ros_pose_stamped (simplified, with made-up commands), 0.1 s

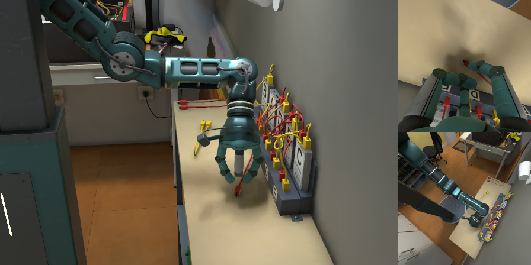R -27 -477 47, -7 1 -100, 98 -19 -7, 20, tips 0 15 119, 16 9 153, -19 11 153. Base. Camera -957 -283 688, 87 -10 -48, -11 -99 0
pose: {position: {x: -0.0265, y: -0.4767, z: 0.0467}, orientation: {x: -0.770, y: -0.638, z: 0.025, w: 0.028}}
gripper: {position: 0.0203}
thumb: {thumb_x: 0.0000, thumb_y: 0.0150, thumb_z: 0.1195}
index: {index_x: 0.0158, index_y: 0.0091, index_z: 0.1528}
middle: {middle_x: -0.0191, middle_y: 0.0110, middle_z: 0.1527}
base: {forward: 0.0000, left: 0.0000, turn_left: 0.000}

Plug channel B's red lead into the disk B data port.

pose: {position: {x: -0.0265, y: -0.4752, z: 0.0416}, orientation: {x: -0.809, y: -0.588, z: 0.004, w: 0.004}}
gripper: {position: 0.0196}
thumb: {thumb_x: 0.0000, thumb_y: 0.0152, thumb_z: 0.1193}
index: {index_x: 0.0154, index_y: 0.0091, index_z: 0.1527}
middle: {middle_x: -0.0194, middle_y: 0.0108, middle_z: 0.1522}
base: {forward: -0.0001, left: 0.0000, turn_left: 0.000}
